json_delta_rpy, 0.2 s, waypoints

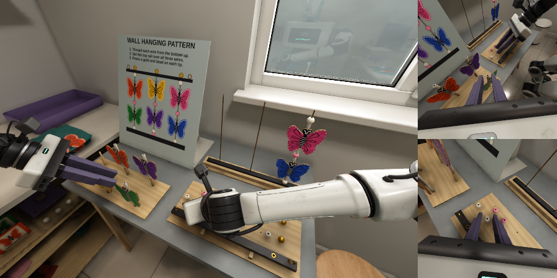R 451 131 757, 50 36 -79, 59 -81 0, 31. L 382 365 877, 40 -58 -71, -82 -58 0, 23. Base. Camera 154 23 1246, 77 21 -60, 26 -96 0

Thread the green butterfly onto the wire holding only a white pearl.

{"right": {"position": {"x": 4.3, "y": 3.2, "z": -10.0}, "rotation": {"roll": 0.1, "pitch": -0.1, "yaw": 0.0}}, "left": {"position": {"x": -0.1, "y": 0.1, "z": -0.1}}}
